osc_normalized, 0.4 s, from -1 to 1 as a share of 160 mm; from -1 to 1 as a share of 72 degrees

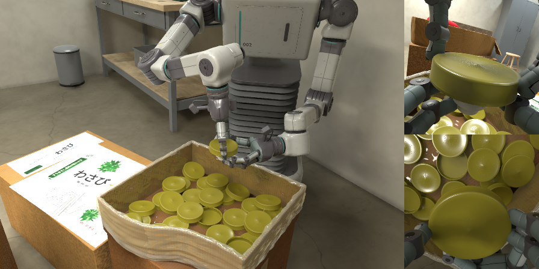R 690 -81 665, -2 14 -99, -99 -17 0, 73, tips 0 -48 145, 12 43 146, -12 43 146. L 686 -74 630, 48 -88 0, -86 -47 19, 37, tips 0 30 144, 12 -29 146, -12 -20 146. Camera 1503 24 1122, -87 -18 -46, -21 98 1

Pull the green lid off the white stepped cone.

[-0.038, -0.015, 0.011, 0.000, 0.000, 0.000, 0.08, 0.000, 0.000, 0.000, 0.000, 0.000, 0.000, 0.000, 0.000, 0.000, 0.000, 0.000, 0.000, 0.000, 0.000, 0.000, 0.64, 0.000, 0.000, 0.000, 0.000, 0.000, 0.000, 0.000, 0.000, 0.000]
